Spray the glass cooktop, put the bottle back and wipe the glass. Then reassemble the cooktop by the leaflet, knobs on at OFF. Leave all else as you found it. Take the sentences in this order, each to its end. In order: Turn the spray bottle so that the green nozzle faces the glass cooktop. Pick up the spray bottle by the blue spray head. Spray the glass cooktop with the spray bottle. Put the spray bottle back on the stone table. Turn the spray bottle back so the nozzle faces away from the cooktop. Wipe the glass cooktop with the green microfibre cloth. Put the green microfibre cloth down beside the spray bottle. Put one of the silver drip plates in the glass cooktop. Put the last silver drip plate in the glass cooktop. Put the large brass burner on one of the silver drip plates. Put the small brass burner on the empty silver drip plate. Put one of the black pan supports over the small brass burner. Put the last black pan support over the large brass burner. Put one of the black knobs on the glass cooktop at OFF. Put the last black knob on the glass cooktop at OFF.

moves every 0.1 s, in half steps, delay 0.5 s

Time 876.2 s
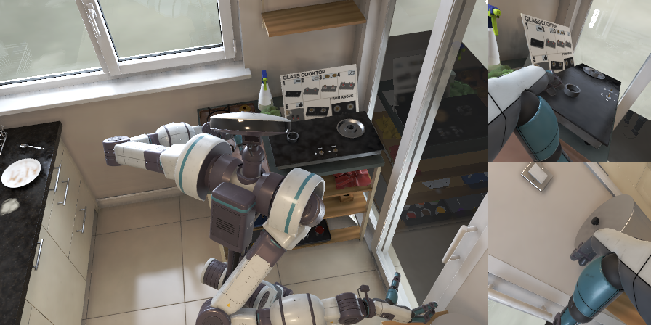C548 R619852407572516568567513426119t521486652i530630654m506630655e448846386 L485878617568561460442512419119t521533641i529352642m506352642e339820563

L413528475500496500500
L417532475500496500500
L419534476
L422536478498498500500
L422536478498496500500e497518419
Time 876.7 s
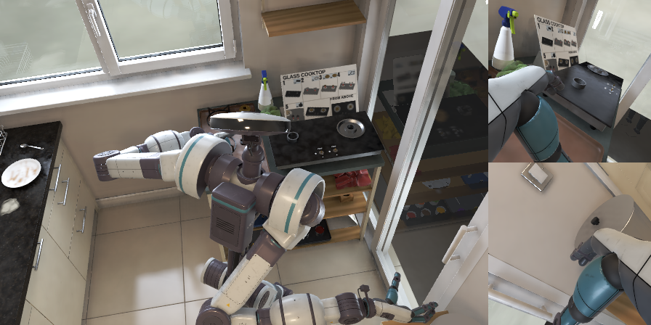C548 R619852407572517568567513426119t521486652i530630654m506630655e448846386 L467881612570561463445512417119t521533641i529352641m506352642e330825540

L434530480e498510438
L462516490
L489506498500500500500
hold
hold
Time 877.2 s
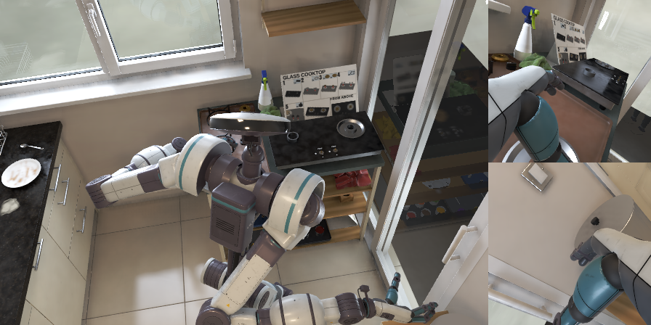C548 R619852407572516568567513426119t521486652i530630654m506630655e448846386 L447889607571561465448512416119t521533641i529352641m506352642e328833518

hold
L502532502
L502564502
L500570502e519536503
L500552502e513524504
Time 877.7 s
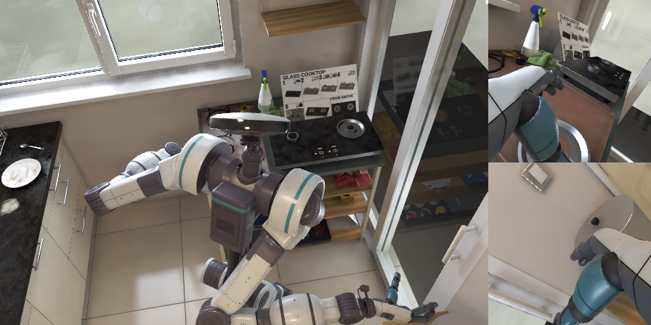C548 R619852407572517568566513426119t521486652i530630654m506630655e448846386 L440892604572561466449512415119t521533641i529352641m506352642e328835509

L500538502500500502500e511518502
L500532500e508514501
L500518500e506510499
Le502504498
hold
